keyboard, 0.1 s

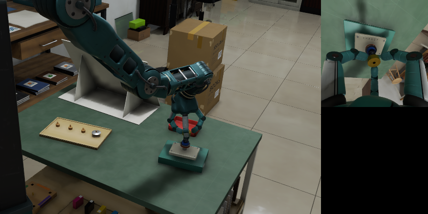R 152 764 1226, 17 98 -12, 81 -21 -55, 35, tips 0 -26 137, 22 13 137, -22 13 136. Base. Camera 871, 4 47 88, 100 -7 0

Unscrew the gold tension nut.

> a1 e12 x1
